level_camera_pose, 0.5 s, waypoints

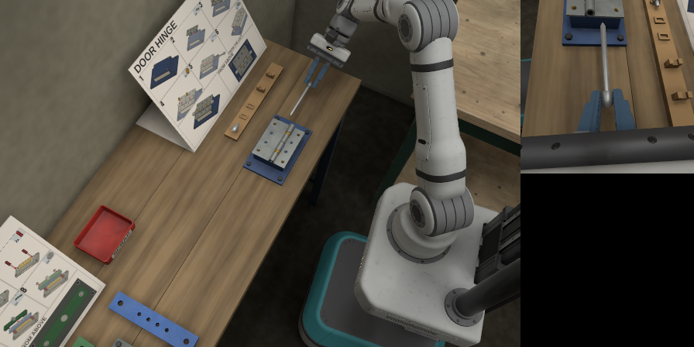R 171 1153 874, -43 73 -53, -87 -17 47, 14. Camera 2069, 2 89 45, 100 -2 0
R543788468457573447413483547014

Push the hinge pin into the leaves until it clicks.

R546789466457573447413483547000
